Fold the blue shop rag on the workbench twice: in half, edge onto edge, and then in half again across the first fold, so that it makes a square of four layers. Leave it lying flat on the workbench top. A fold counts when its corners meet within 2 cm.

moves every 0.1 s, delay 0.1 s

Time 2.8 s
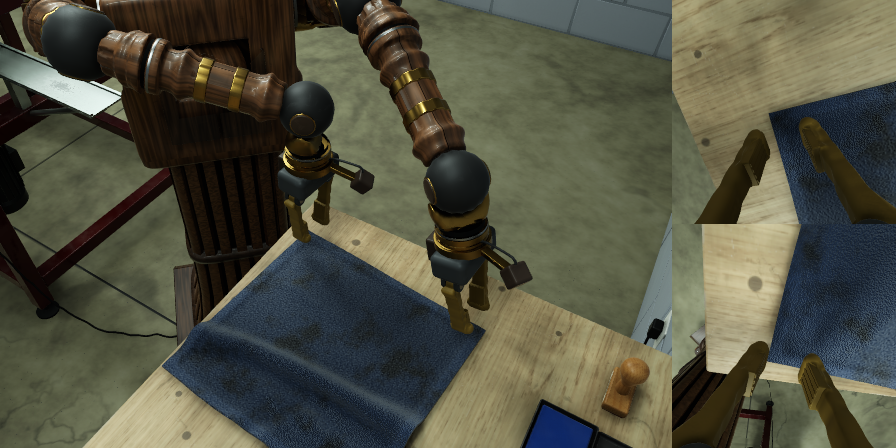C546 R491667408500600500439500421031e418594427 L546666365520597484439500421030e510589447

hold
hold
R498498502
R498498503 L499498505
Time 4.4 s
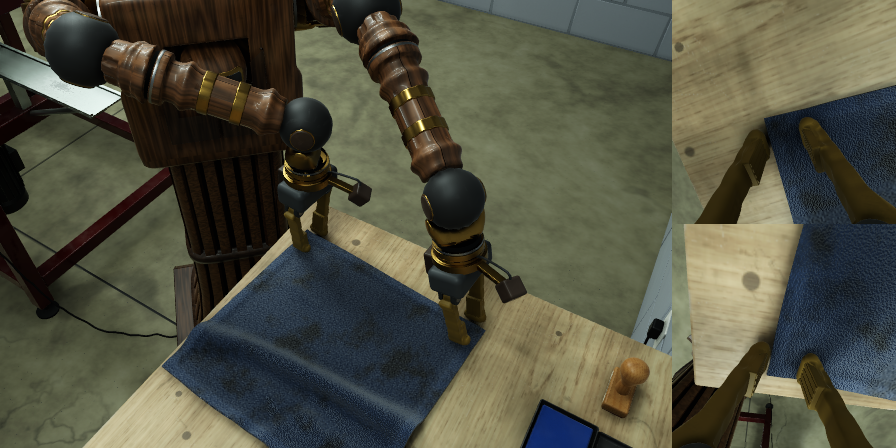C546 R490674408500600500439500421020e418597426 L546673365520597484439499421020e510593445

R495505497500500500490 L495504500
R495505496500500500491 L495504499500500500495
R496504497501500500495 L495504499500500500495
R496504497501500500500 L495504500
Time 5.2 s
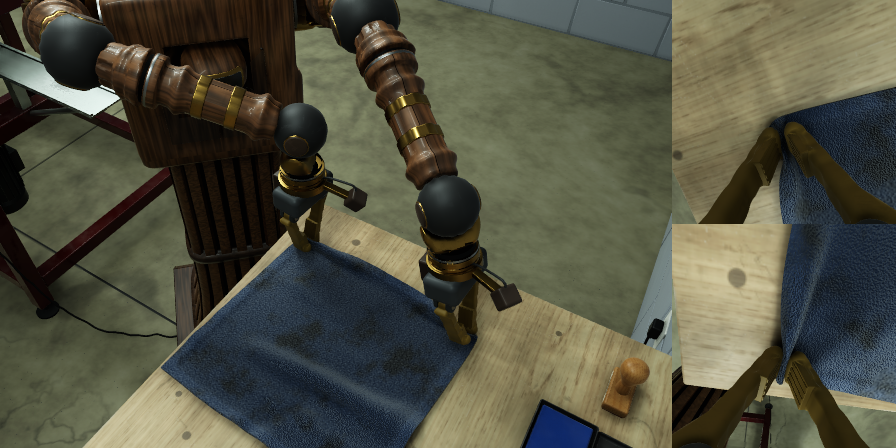C546 R489674406500600500439500421004e417597426 L544674363520597484439500421004e510596444

hold
hold
R500493504e505510499 L501493508
R503481508e505505501 L504480512
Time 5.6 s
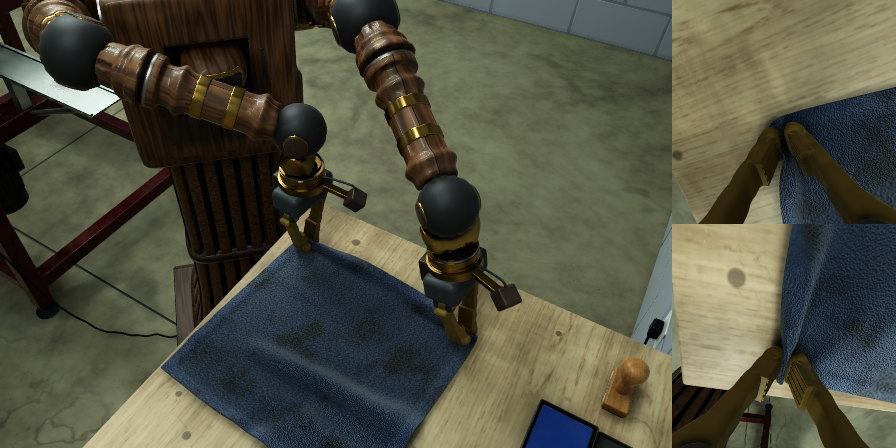C546 R489674406500600500439500421004e417597426 L544674363520597484439500421004e509595444

R510464516499500498500e506494506 L510464519
R515451525497500496500e506484510 L516450526
R520443531494500493500e506477514 L520443532
R523440534493500491500e504474516 L523441535
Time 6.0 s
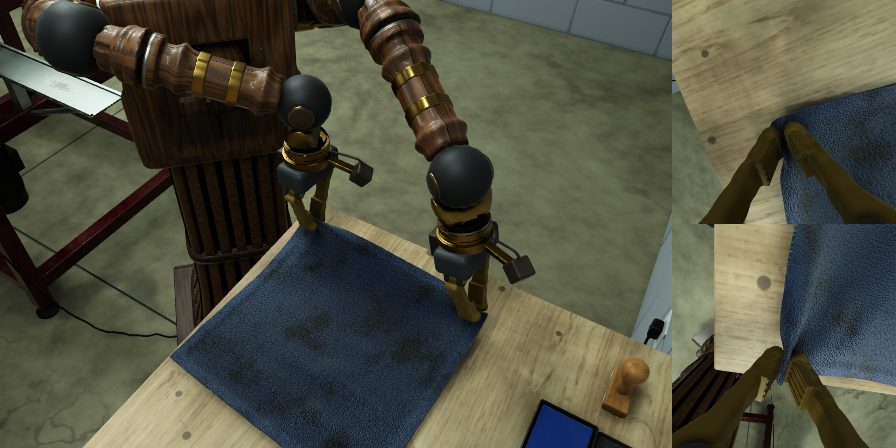C546 R493661412504600497439500421004e417590429 L548661369520597484439500421004e510584450

R524438533492500490500e503473518 L523440535
R523437532492500489500e503474519 L522438534
R519438528492500490500e501477517 L518439528
R514443521493500491500 L513443522
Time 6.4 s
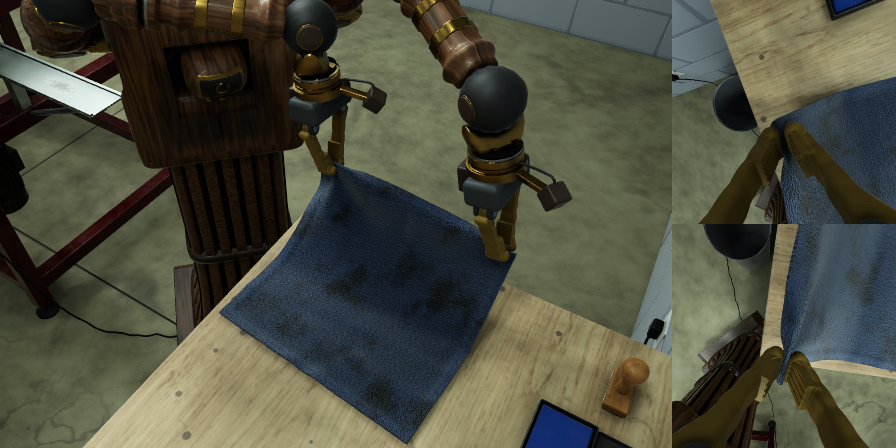C546 R500644420513599489439500421004e417581434 L555644378520597484439500421004e512573457

R508459513495500493500 L508460515
R504477507 L503477509
hold
hold
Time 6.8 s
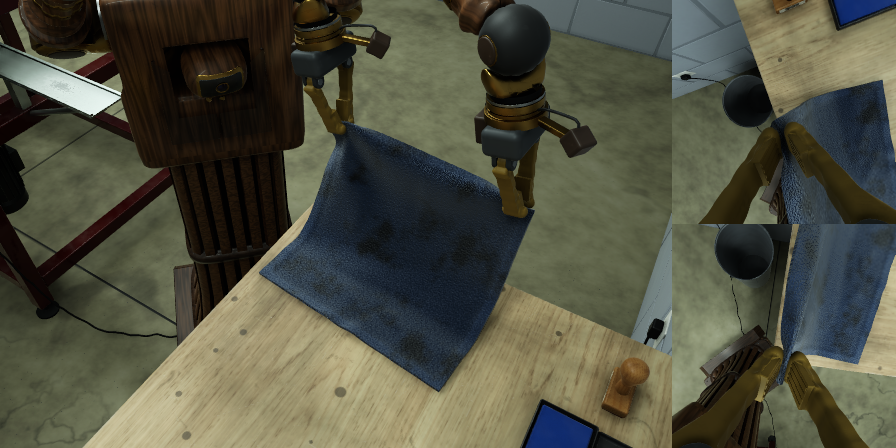C546 R503631425521597484439500421004e416573440 L558631382520597484439500421004e514567463

hold
L499500503
hold
hold
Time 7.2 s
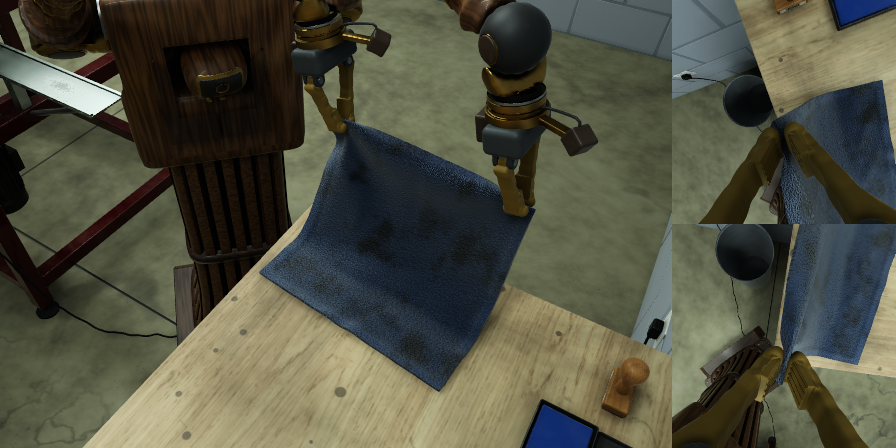C546 R503631425521597484439500421004e416573440 L558631382520597485439500421004e514567463

L499501502
hold
hold
hold
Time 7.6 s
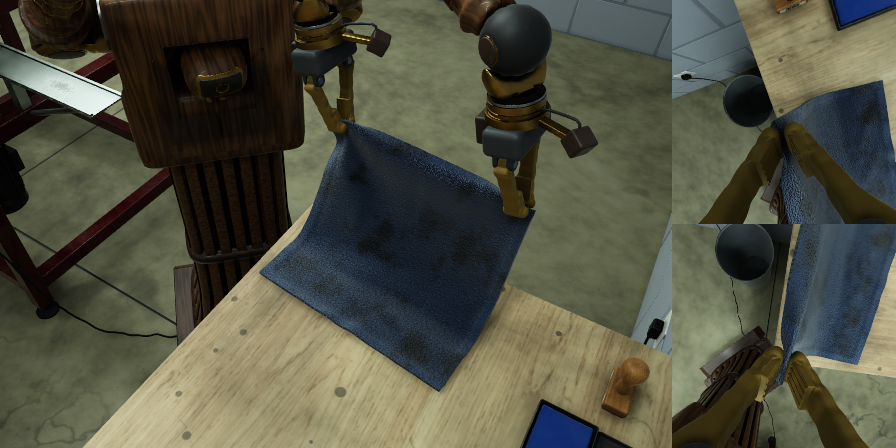C546 R503631424521597484439500421004e415573440 L558632381520597485439500421004e514568462

hold
hold
R490509491 L490509492497500499500
R481519480 L481519481494500499500
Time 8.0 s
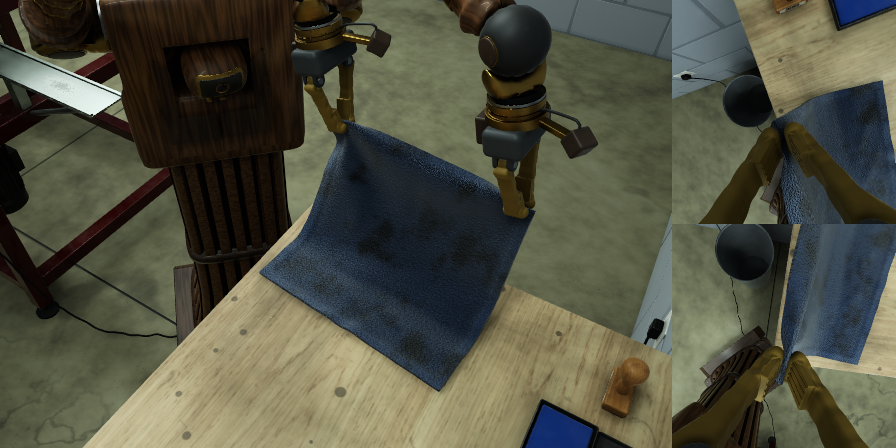C546 R503632424521597484439500421004e415573440 L558632381520597484439500421004e513568462

R473533470 L473533471491501499500
R470542467e480527469 L470541467490501499500
R471549468e481531469 L470547468489501500500
R472551470e483533470 L471550469488501500500
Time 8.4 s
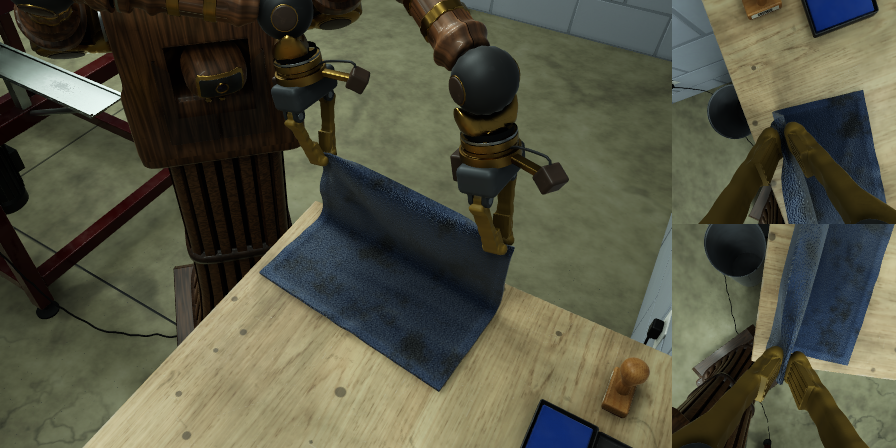C546 R495642415521597484439501421004e410575435 L551642372521595476439494421004e510571459

R471552469e484534472 L470551469488501500500
R471551470e485534474 L470550470488502499500
R472547471e486534476 L472546471490502499500
R474541473 L474540473491501499500
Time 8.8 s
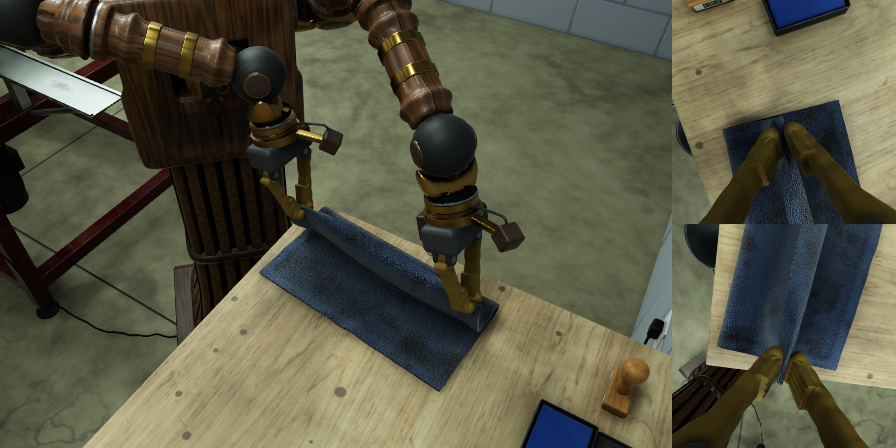C546 R485661404521597484439501421004e401584425 L540660360521591463437484424004e505580451

R478532476 L478530477
R482523481499500500510 L482522482496500500508
R489513488500500500508 L488511489
R493504494500500500514 L493503496499501500513
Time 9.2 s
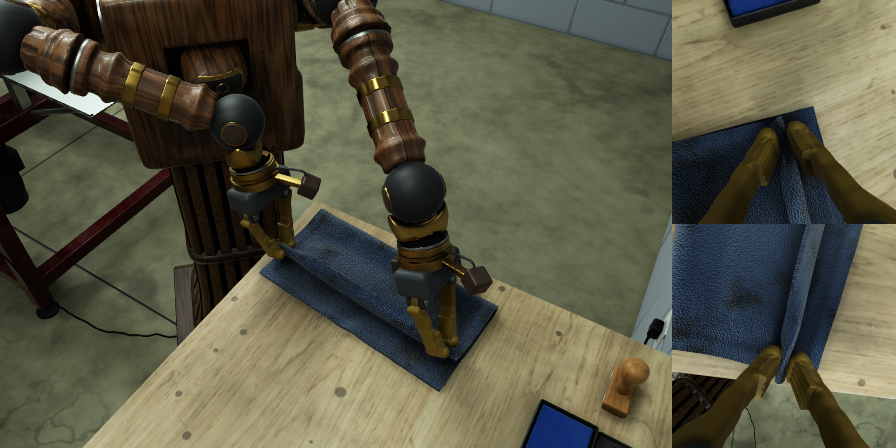C546 R479669397521597484439500421013e398588422 L534668353522589459437480425012e502587447

R496498498 L496497500
R497495499 L497494501
hold
hold
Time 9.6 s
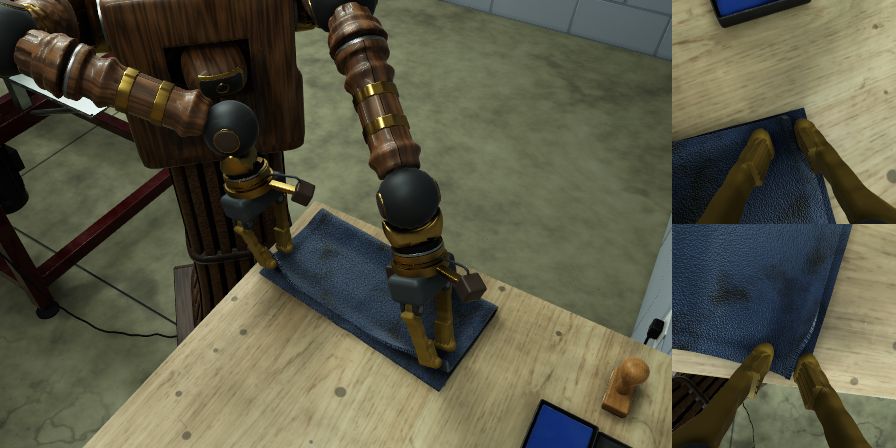C546 R478669395521597485439501421022e396589422 L533668351521588458436480425022e501589446

hold
L500498503
hold
hold
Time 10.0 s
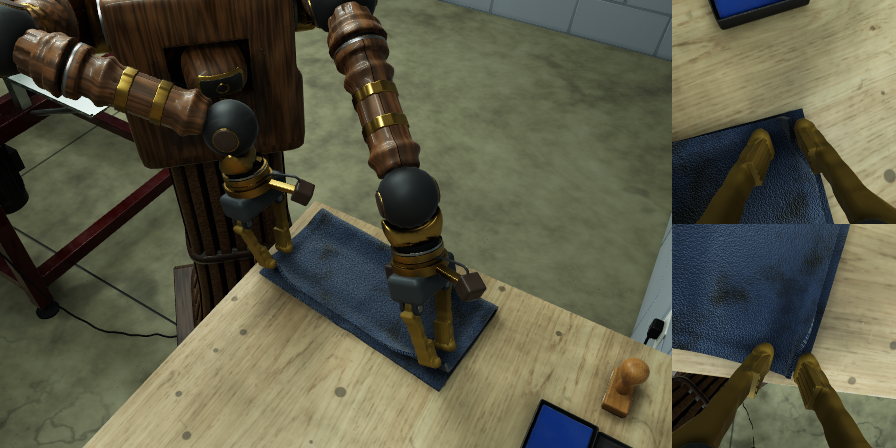C546 R478669395521597485439501421022e396589422 L533668351521588458436480425022e501589446

R497489499499500500503 L497489501500500501503
R493478497 L495480498500500500505
R485463496e487497499 L494474497499504500500
R475453499e477492500 L495474499499510498503
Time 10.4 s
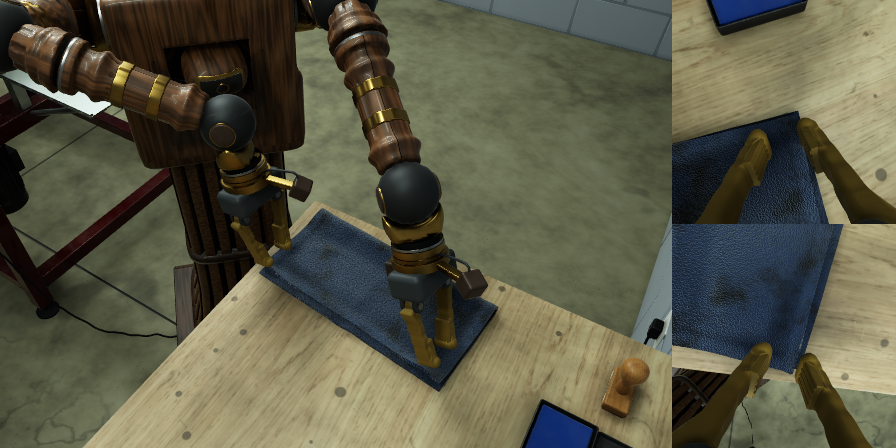C546 R476664394521596484439500421025e394586422 L532663350521588458436480426027e501588446

R462453501e465490501 L498477501499520497500
R452458502e457490502 L501478504499528496503
R444467503500500501503e451494503 L503480506498534495500
R439473502 L506482509498537495503
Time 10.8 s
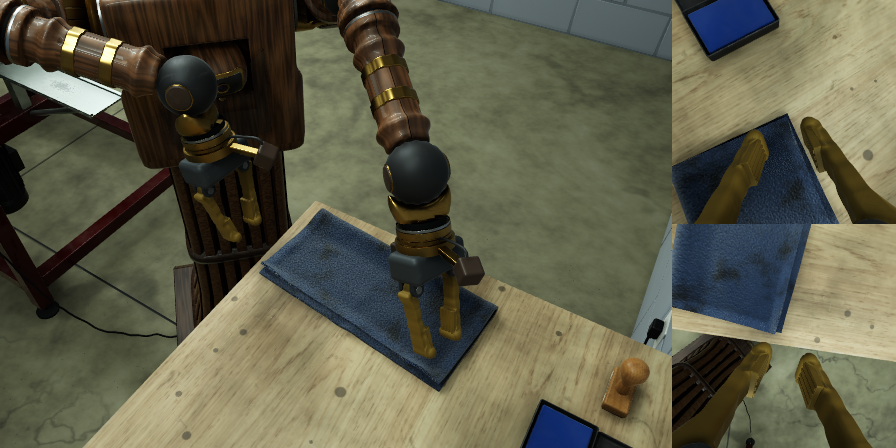C546 R465651394521596484439500421025e383581424 L532657349514588454421482441033e505584449

R437479503 L509487511498538495500
R435482503 L511492514498538495500
R435485503e446510509 L512498515498538494500
R434487502 L512502516498538494504
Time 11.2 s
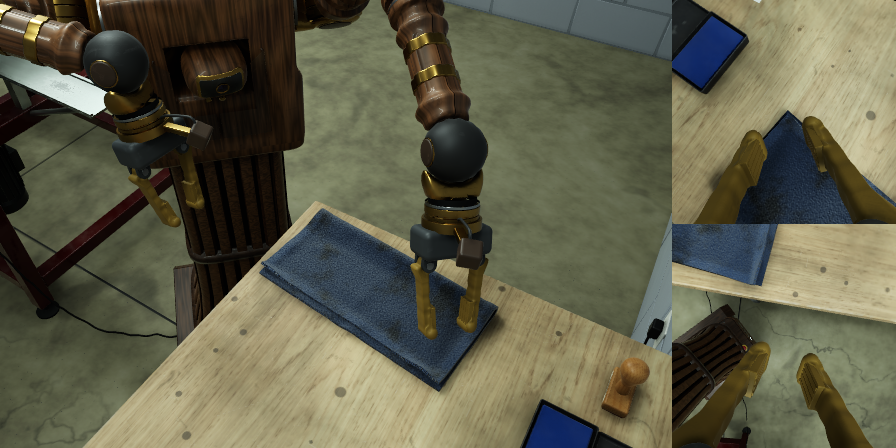C546 R445644394521596483439500421028e364578428 L535654352499586449403486478036e518580454

R433490502501500500503 L511507515498538494500
R433491502 L510510514498538494500
R433492503e452521516 L509513513498538494500
R433493503 L507516513498537495500
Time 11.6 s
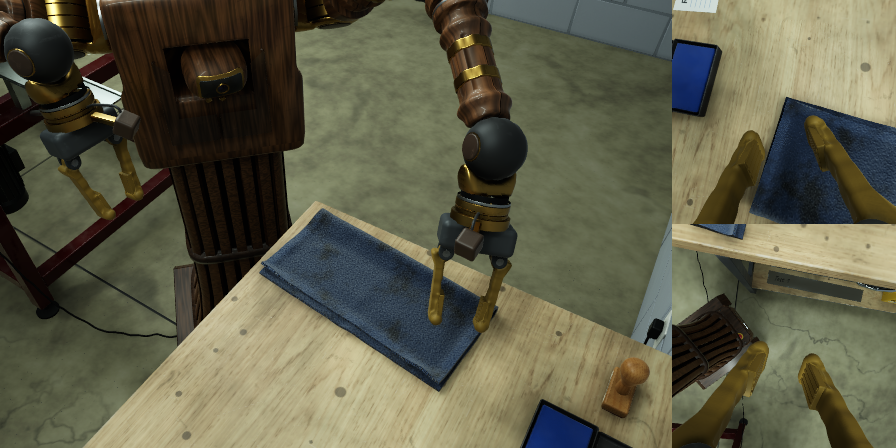C546 R424641394521596484439500421031e344581435 L538656356484586451402493520040e532583458

R434495502 L504517511498536495500
R439496502 L502517510499533495500
R456498502 L500512508499524496500
hold
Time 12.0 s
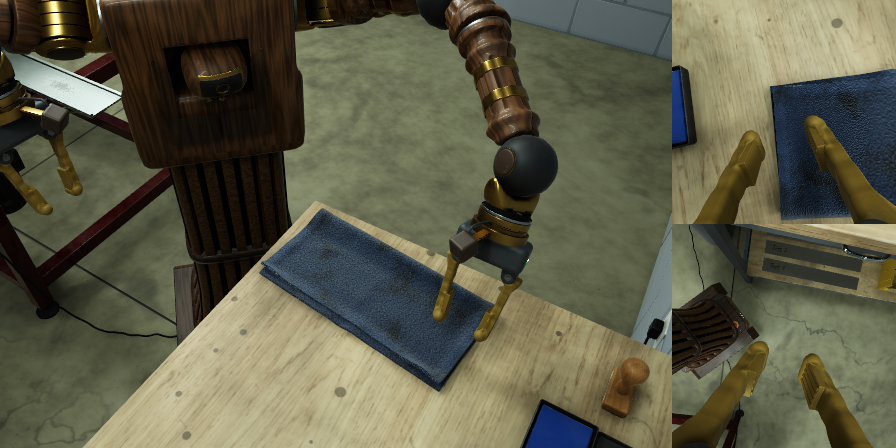C546 R404639395522596484439500421031e328588444 L540661358471587459417499556040e540593457

hold
hold
R499499502
hold
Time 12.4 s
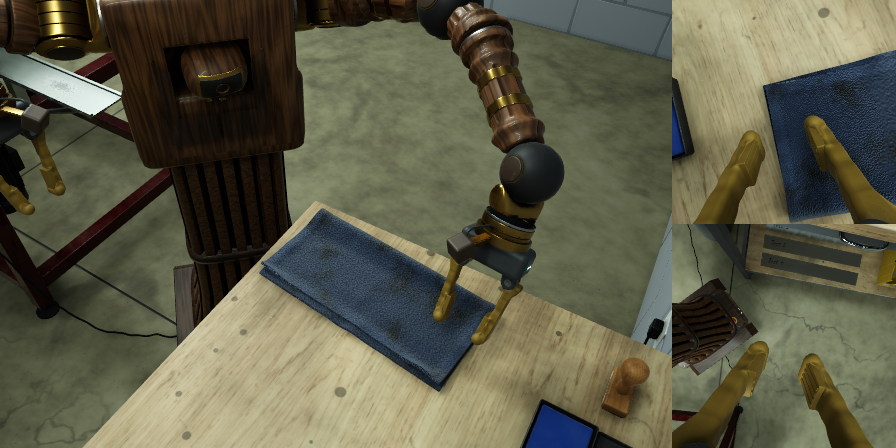C546 R401639395521596484439500421031e324590447 L540663358469587461422500562040e540596456

hold
hold
L498498505
hold
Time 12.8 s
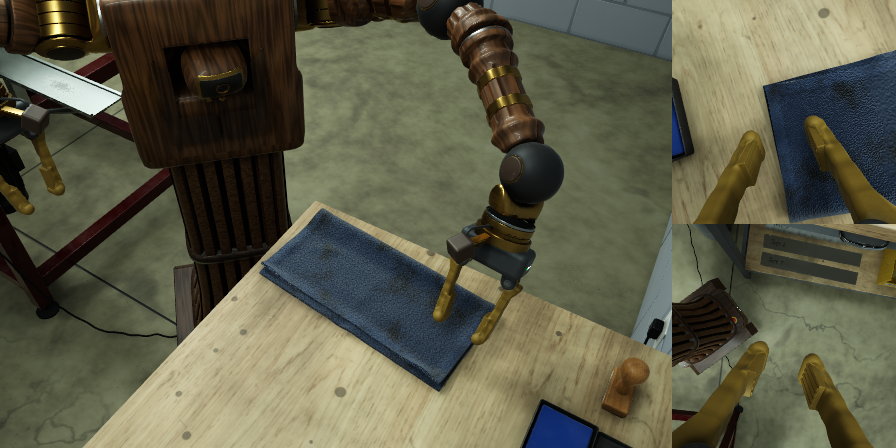C546 R400639395521597484439500421031e324590447 L540663358469587461422500562040e540596456

hold
hold
L499508505
L499516504
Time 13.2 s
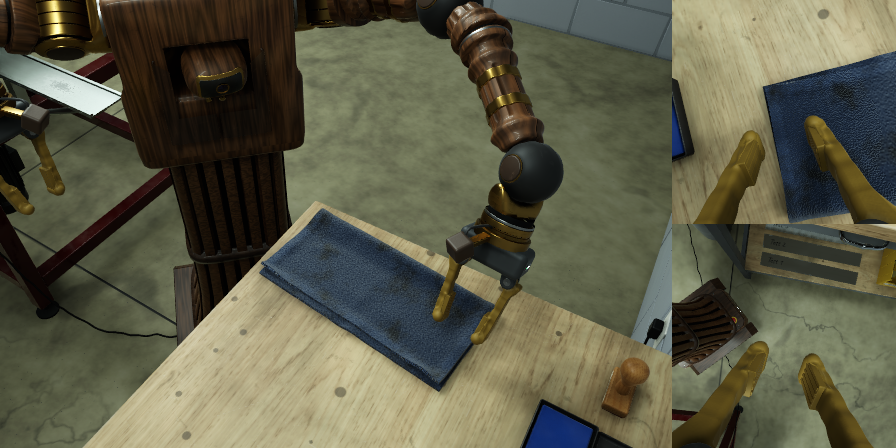C546 R400639395521597484439500421031e324590447 L540662358469587461422500562040e540596456

L499523504
L499524504
L498520505
L498516505
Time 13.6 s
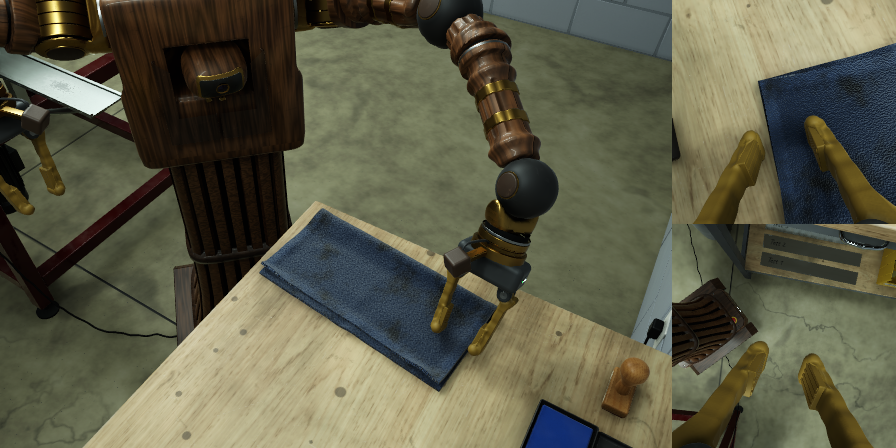C546 R400639395521597484439500421031e324590447 L540669358469587461422500562040e540599455

L499509505
L499505505500500500487
L497504507
L495504508500500499476
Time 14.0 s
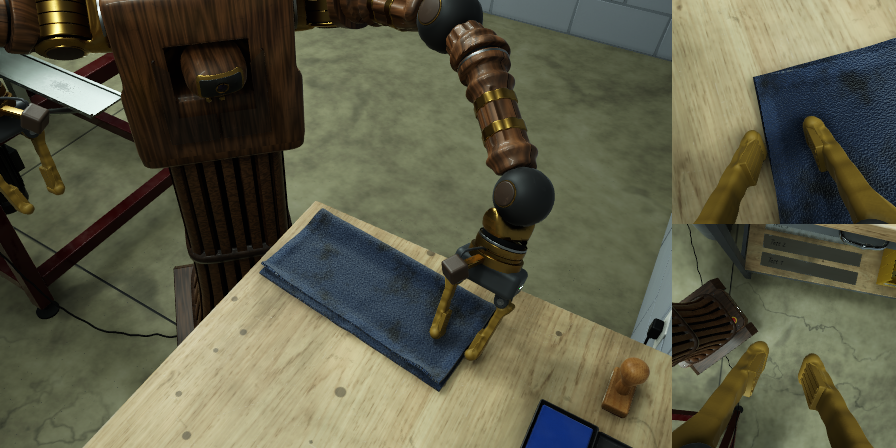C546 R400639395521597484439500421031e324590447 L540672358468587461422499562031e541601454

L493504510
L492504510500500499491
L492504510500500500493
L493504510500500500495
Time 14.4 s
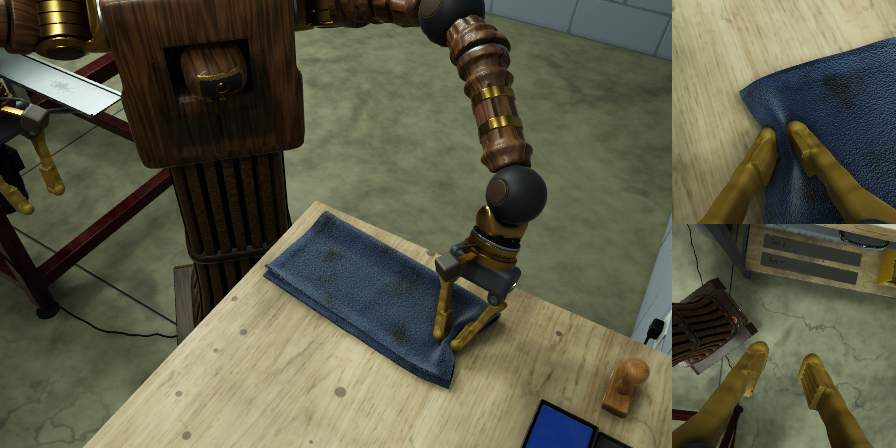C546 R400639395521597484439500421031e324590447 L538672360469586461422500562007e541598456

hold
hold
hold
hold
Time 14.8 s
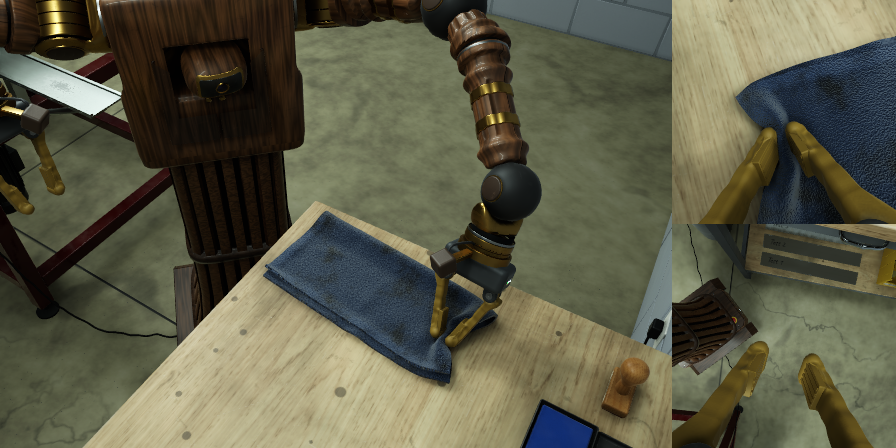C546 R400639395521597484439500421031e324590447 L537672360468586460422500562006e542597456

L498504505
Le484518482
Le478514481
Le473513478
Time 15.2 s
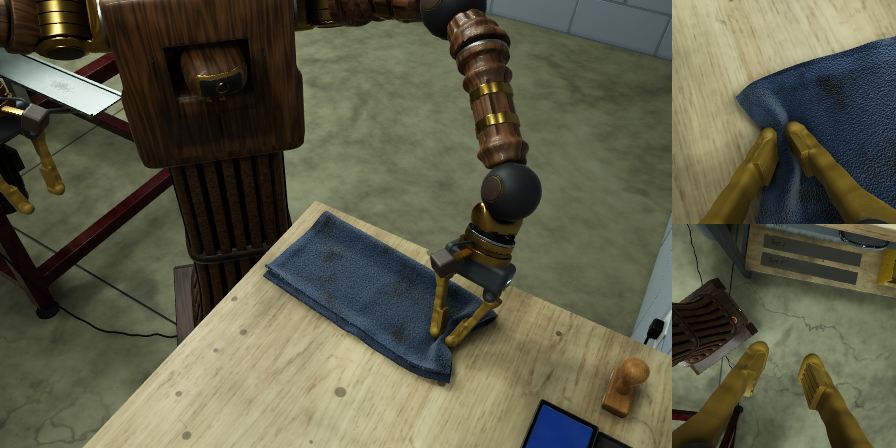C546 R400639395521597484439500421031e324590447 L537672361468586460422500562006e540596456

Le472514478
Le472516478
Le472518478
Le472521478
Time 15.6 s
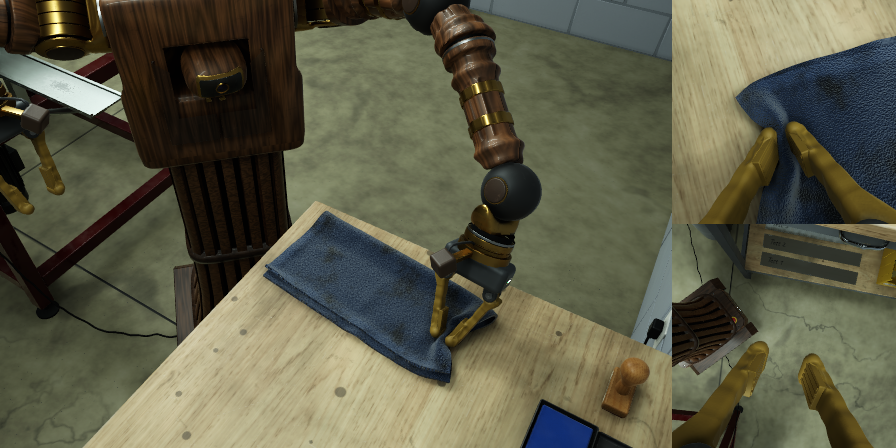C546 R400639395521597484439500421031e324590447 L537672361469586460422500562006e535594454

Le472523478
L495498506
L491488509e480507489
L485475514499500498500
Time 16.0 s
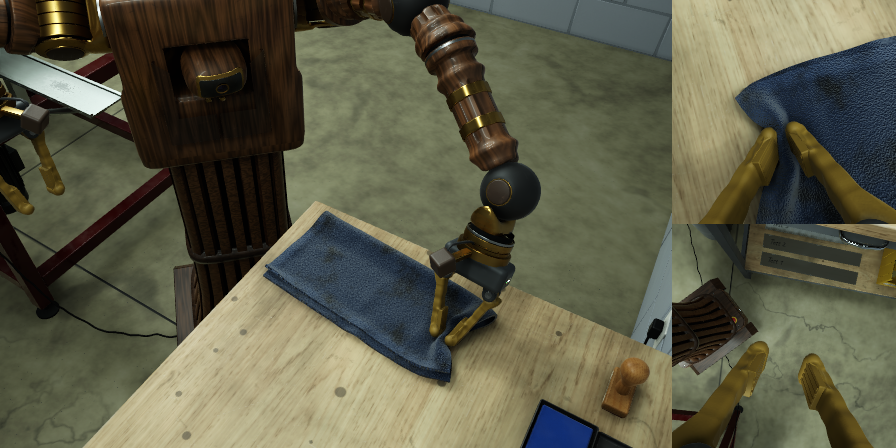C546 R400639395521597484439500421031e324590447 L536672361469586461422500562006e525591450

L480462517495500494500
L474452521491500489500
L470450524488500485500
L465453529487500483500
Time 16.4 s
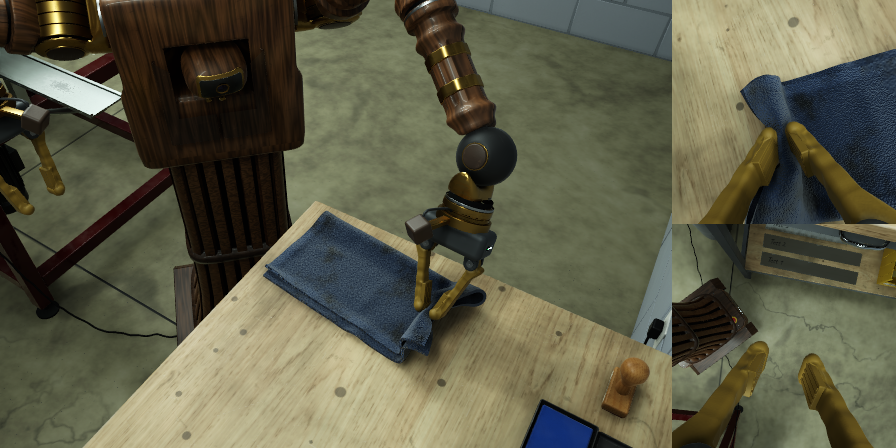C546 R400639395521597484439500421031e324590447 L530661366474586456422509562006e520579455

L461459533486500482500
L456472537486500482500
L453486540486500482500
L452503541487500481500
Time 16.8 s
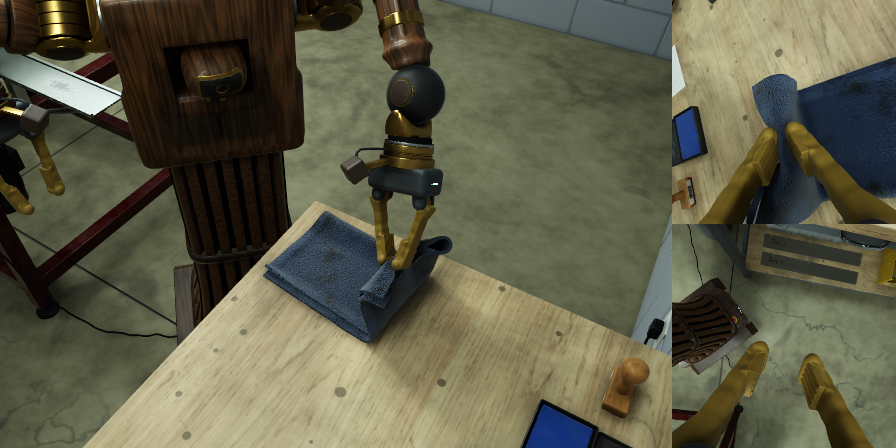C546 R400639395521597484439500421031e324590447 L515649377493580441427536558005e507557473

L453515540486499481500
L455526538486500481500
L457532536486500482500e500519473
L460534534487500484500e490525463
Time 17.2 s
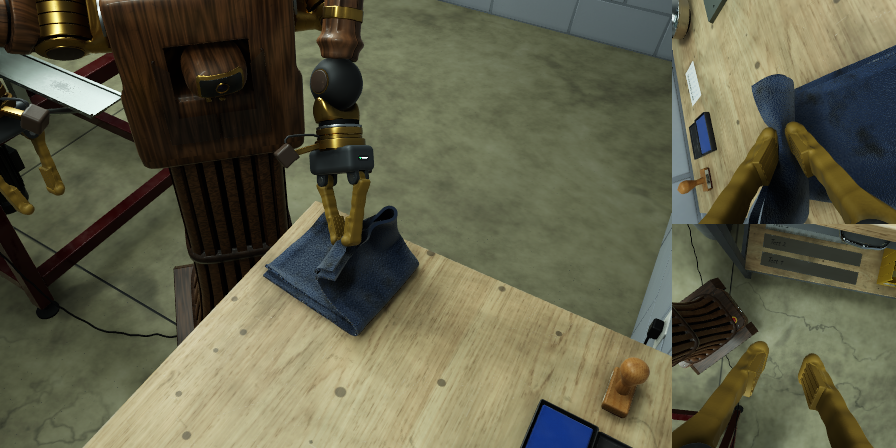C546 R400639395521597484439500421031e324590447 L500656389509570430437559551005e506555476

L464532530489500487500e480528460
L469528525492500491500
L476524520
L483517514
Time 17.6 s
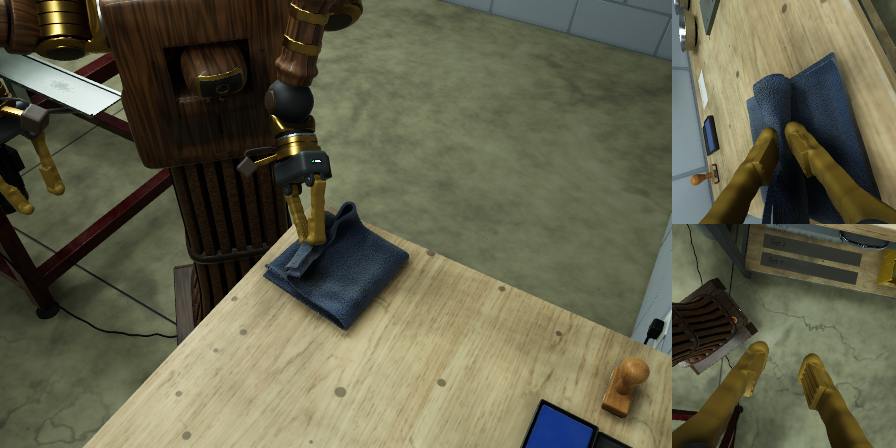C546 R400639395521597484439500421031e324590447 L490665397517562423444570544005e499562467

L491510509
hold
hold
hold
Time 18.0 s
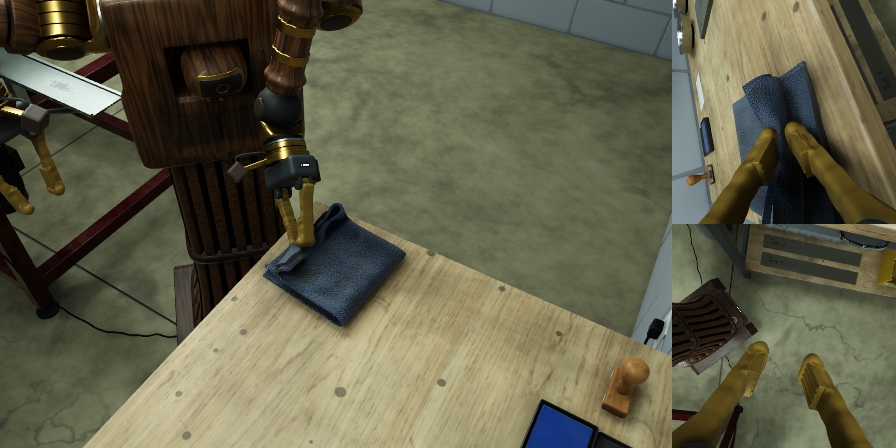C546 R400639395521597484439500421031e324590447 L488668399517561423445571544005e497563465

L500499501500500500511
L499497502
L498495503500500500509
L494494506
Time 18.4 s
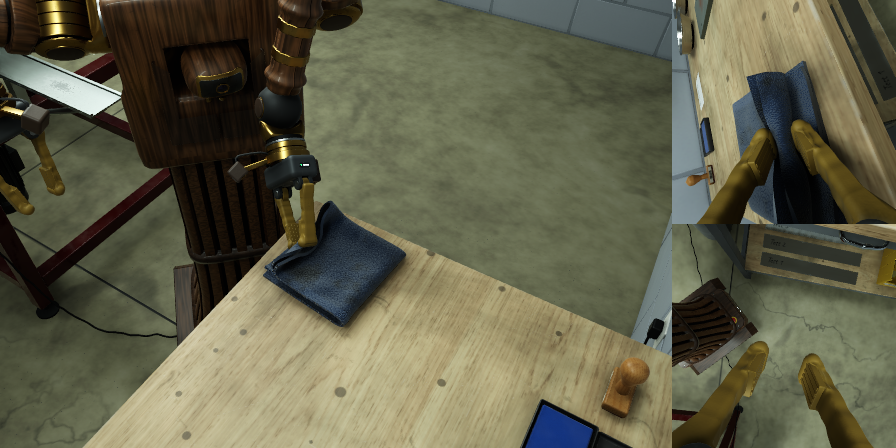C546 R400639395521597484439500421031e324590447 L488668399517561423445571544020e497563465

L490493509
L483491514
L478488518
L476480520501500502500
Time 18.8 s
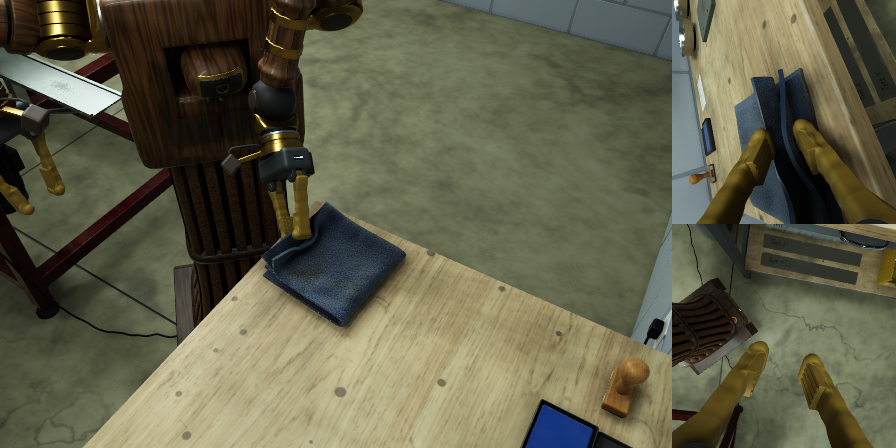C546 R400639395521597484439500421031e324590447 L483665403517561423445571544020e493560468

L478473519503500504511e496483523
L482466516507500508500e508478532
L485461513510500512526e515476538
L488458510512500515500e523478538
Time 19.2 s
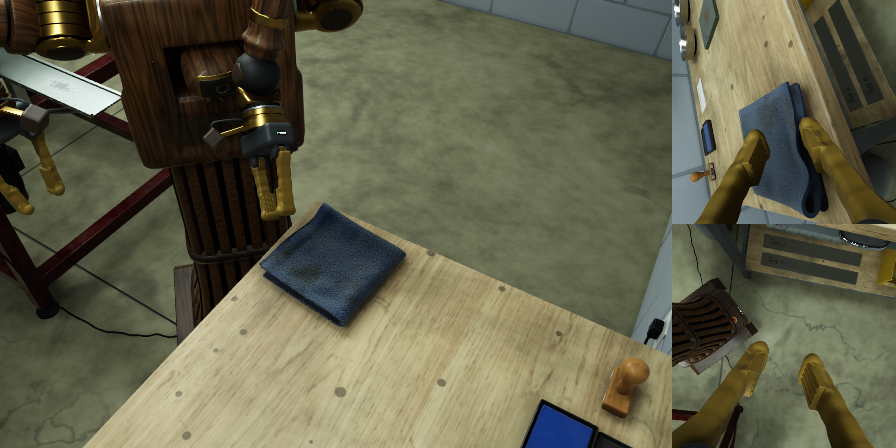C546 R400639395521597484439500421031e324590447 L478657407514565425441566547036e492555476

L489456509512500516516e529483535
L491455507512500517500e543491524
L492456504511500517500e560502510
L494468503508501513500
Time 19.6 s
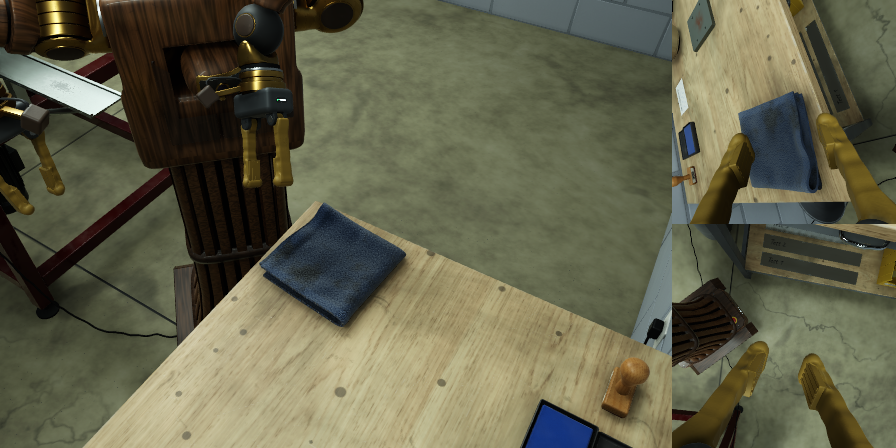C546 R400639395521597484439500421031e324590447 L475644410503576435431549554060e500547492

L498483503505501507500
hold
hold
hold
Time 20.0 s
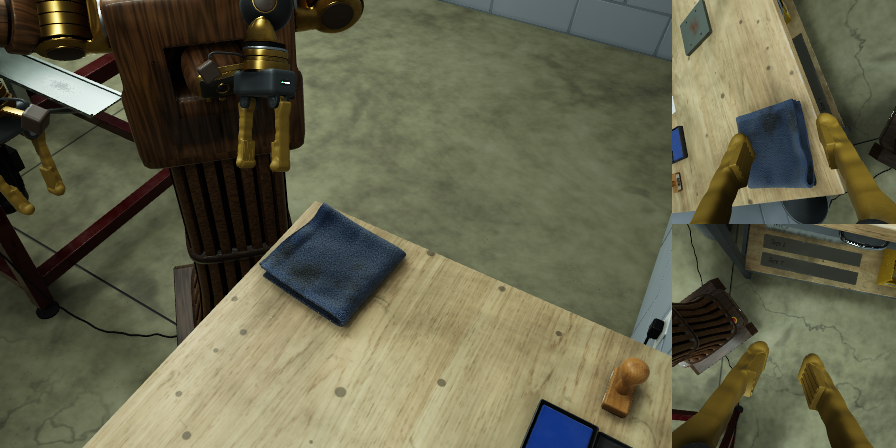C546 R400639395521597484439500421031e324590447 L474637410495579440428539557060e513547495

hold
L499500502
hold
hold
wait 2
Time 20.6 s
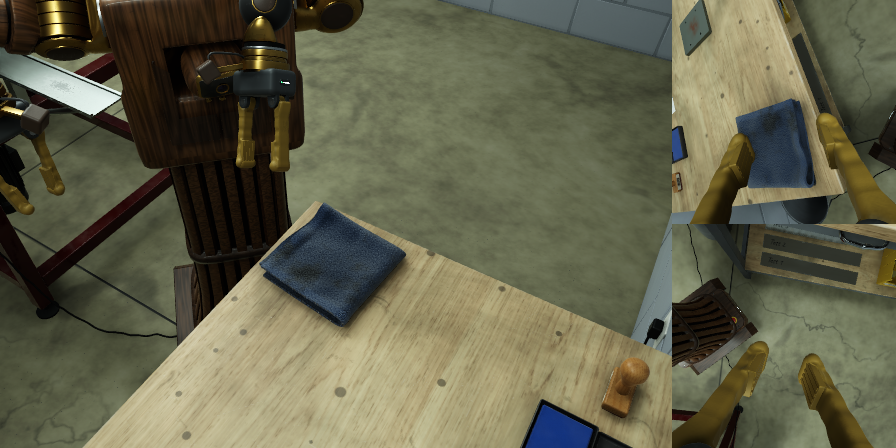C546 R400639395521597484439500421031e324590447 L474637410495580440428539557060e513547495

hold
hold
hold
hold
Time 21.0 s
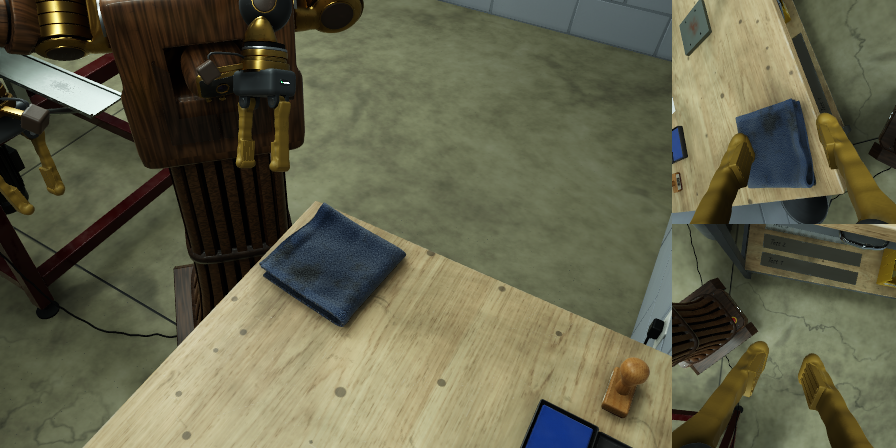C546 R400639395521597484439500421031e324590447 L474638410495580440428539557060e513547495

hold
